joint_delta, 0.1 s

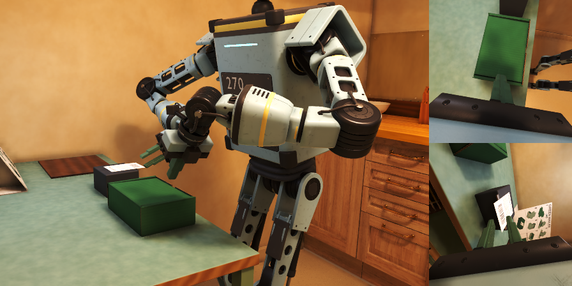R joints 66 50 -123 133 -37 -92 22, 343 -209 889, 92 3 -39, 39 1 92, 25. L joints 52 50 -49 110 80 -71 -46, 433 174 947, 10 -54 -83, -99 -1 -12, 0. Torso joints 505. Base. Camera 849 1014 1205, -53 -83 -19, -84 54 2

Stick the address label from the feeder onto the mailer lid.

R507493507472507520513500 L535430471454484455550500 B500500500
